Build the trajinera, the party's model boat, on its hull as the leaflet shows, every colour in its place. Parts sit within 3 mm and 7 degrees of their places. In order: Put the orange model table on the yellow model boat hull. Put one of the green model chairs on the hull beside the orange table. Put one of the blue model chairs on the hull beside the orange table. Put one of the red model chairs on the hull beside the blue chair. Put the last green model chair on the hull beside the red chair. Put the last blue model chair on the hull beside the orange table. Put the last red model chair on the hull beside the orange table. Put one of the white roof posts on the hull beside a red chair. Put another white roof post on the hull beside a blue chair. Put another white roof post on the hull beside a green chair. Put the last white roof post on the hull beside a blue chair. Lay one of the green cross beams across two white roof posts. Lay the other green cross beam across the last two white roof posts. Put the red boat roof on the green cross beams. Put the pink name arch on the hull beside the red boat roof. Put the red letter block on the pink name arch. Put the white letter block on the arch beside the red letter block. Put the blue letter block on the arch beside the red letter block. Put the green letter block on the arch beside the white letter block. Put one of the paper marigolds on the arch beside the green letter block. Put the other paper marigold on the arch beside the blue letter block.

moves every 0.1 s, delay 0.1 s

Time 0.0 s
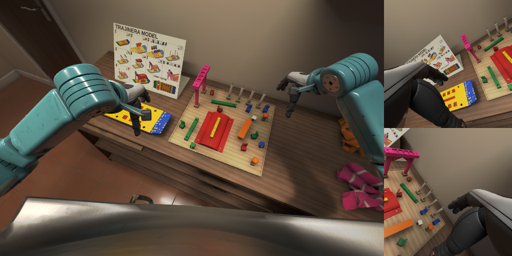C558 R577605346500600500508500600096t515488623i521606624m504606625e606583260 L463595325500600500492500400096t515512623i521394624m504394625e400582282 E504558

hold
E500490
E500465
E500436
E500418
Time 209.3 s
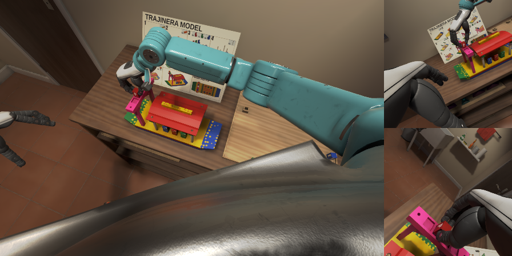C563 R451615348497600502405496531015t515532624i521562625m504562625e543572316 L395601295528596492472500404096t515512623i521394624m504394625e380575208 E483563

R500505500
R500505500
hold
hold
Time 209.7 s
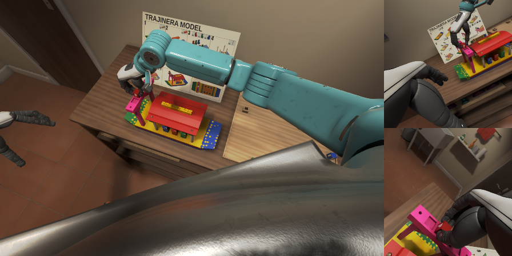C563 R450617348497600502405496531015t515532624i521562625m504562625e543572316 L395601295528596492472500404096t515512623i521394624m504394625e380575208 E483563

hold
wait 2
Re498507496
Re494514489
Re491518484
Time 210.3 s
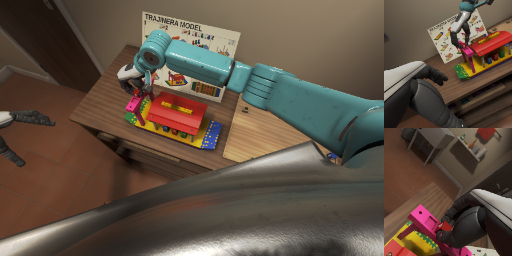C563 R450617348497600502405496531015t515532624i521562625m504562625e542573315 L395601295528596492472500404096t515512623i521394624m504394625e380575208 E483563

Re489518482
Re487517481
Rt502512496m500495498e486515481
R500501500
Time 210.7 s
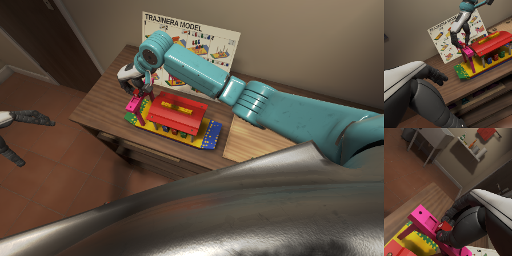C563 R450617348497600502405496531015t515532624i521562625m504562625e538581308 L395601295528596492472500404096t515512623i521394624m504394625e380575208 E483563

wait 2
Rt501509497i500494498m500496498
Rt500504499i500498499m500499499
Rt500499500i500501500m500501500
R500500500t500499500m500502500
Rt500498500i500502500m500502500
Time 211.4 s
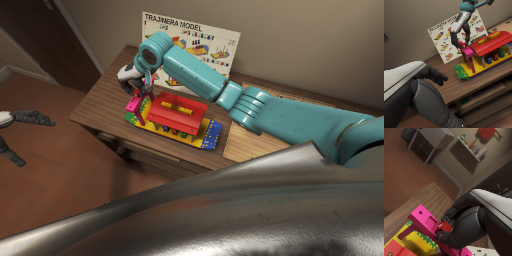C563 R451617348497600502405496531018t515530624i521563625m504563625e536583305 L395601295528596492472500404096t515512623i521394624m504394625e380575208 E483563

Rt500498500i500503500m500502500
Rt500495500i500505500m500506500
Rt500494500i500506500m500507500
hold
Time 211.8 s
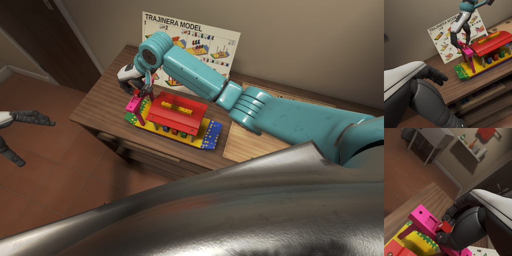C563 R451617348497600502405496531025t515527624i521567625m504567625e536583305 L395601295528596492472500404096t515512623i521394624m504394625e380575208 E483563

hold
hold
hold
R500498500
R500488500
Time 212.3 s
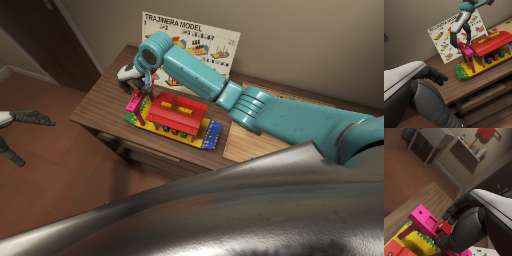C563 R451617348497600502405496531033t515523624i521571625m504571625e536583305 L395601295528596492472500404096t515512623i521394624m504394625e380575208 E483563

R503476501
R515471502500504500500
R530473504500509500500e529496513
R543486505500513500500e545499512
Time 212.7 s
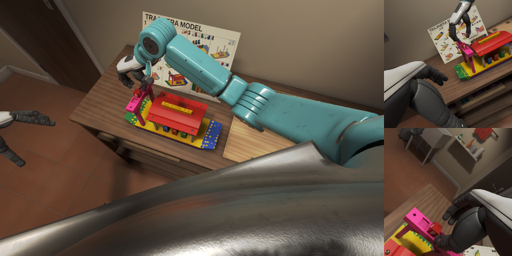C563 R455608348497600502406496535033t515523624i521571625m504571625e538582307 L395601295529596492472500404096t515512623i521394624m504394625e380575208 E483563

R551500506500514500500e546509500
R554509505499515500500e542517488
R554510505499516500500
R555510505499516499500
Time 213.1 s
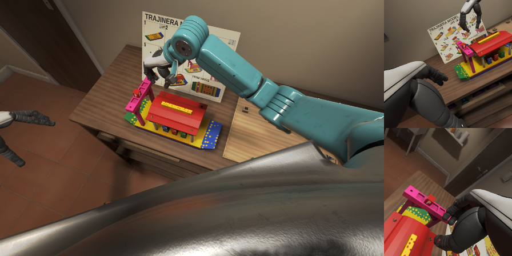C563 R476607350497600503416496554033t515523624i521571625m504571625e556584307 L395601295529596492472500404096t515512623i521394624m504394625e380575208 E483563

R555510505500516499500
R555510504500516500500
R554510503500516500500
R554510502500515499500
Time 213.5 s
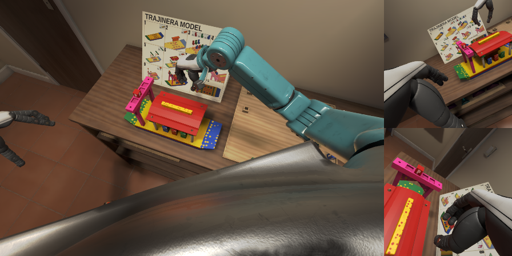C563 R499611352498600503431496572033t515523624i521571625m504571625e574588300 L395601295529596492472500404096t515512623i521394624m504394625e380575208 E483563

R554510501499515499500
R555510501499516500500
R555510501500516500500
R555510500500516500500
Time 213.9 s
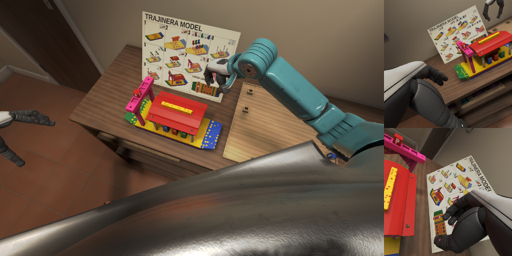C563 R522615352498600503449497586033t515523624i521571625m504571625e590588290 L395601295529596492472500404096t515512623i521394624m504394625e380575208 E483563

R555509499500515499500
R554509499500515499500
R554510498500516500500
R555510497500516500500
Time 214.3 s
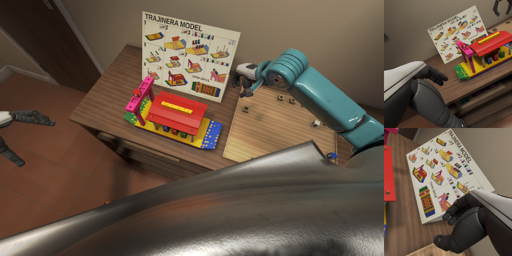C563 R545619352499600503470497595033t515523624i521571625m504571625e604584278 L395601295529596492472500404096t515512623i521394624m504394625e380575208 E483563

R555510496500515499500
R554510496500515499500
R554510495499516500500
R555509495500516500500
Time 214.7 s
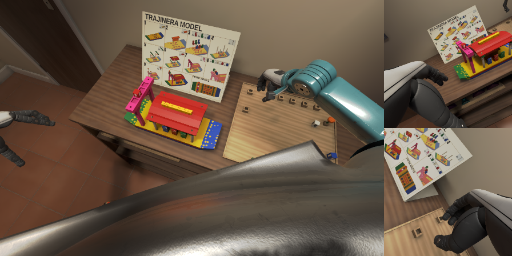C563 R568623350500600503492497600033t515523624i521571625m504571625e613578266 L395601295529596492472500404096t515512623i521394624m504394625e380575208 E483563

R555509494500515499500
R554510493500515499500
R554510493500515500500
R554510492500515500500
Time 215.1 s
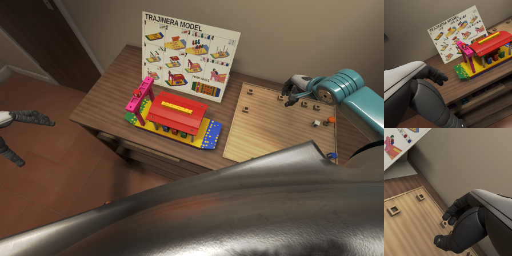C563 R591627347500600503514497599033t515523624i521571625m504571625e617575255 L395601295529596492472500404096t515512623i521394624m504394625e380575208 E483563

R554509491500515499500
R554509491500516499500
R554510490500515500500
R551515490500514500500
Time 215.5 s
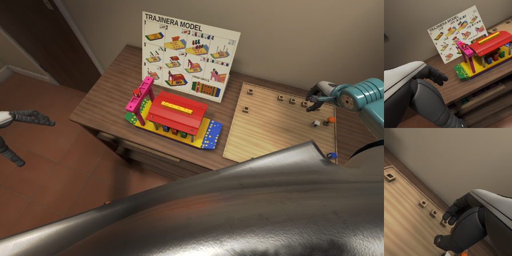C563 R614631343501600503536497593033t515523624i521571625m504571625e617575247 L395601295529596492472500404096t515512623i521394624m504394625e380575208 E483563

R547521491500513499500
R537530493500511499500
R526537495500508500500
R515537497
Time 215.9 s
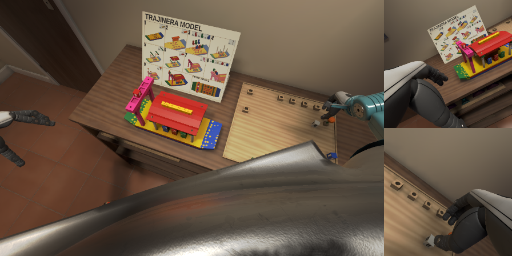C563 R632641339501600503551497586033t515523624i521571625m504571625e615577245 L395601295528596492472500404096t515512623i521394624m504394625e380575208 E483563

R507531499500502499500
R502519500
hold
hold
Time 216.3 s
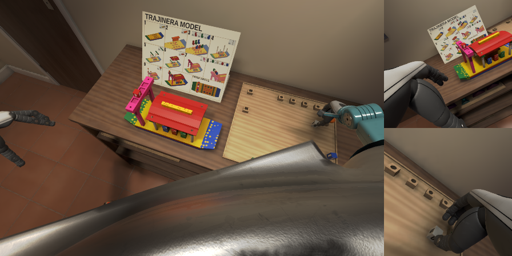C563 R635652339501600503554497584033t515523624i521571625m504571625e611582248 L395601295528596492472500404096t515512623i521394624m504394625e380575208 E483563

hold
R500507500
R500514500
R499516500
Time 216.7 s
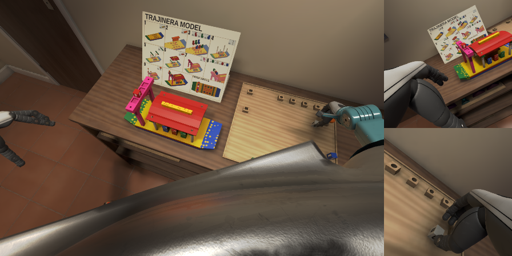C563 R635654339502600503554497584033t515523624i521571625m504571625e611582248 L395601295528596492472500404096t515512623i521394624m504394625e380575208 E483563

R500514500
R500509500
hold
hold
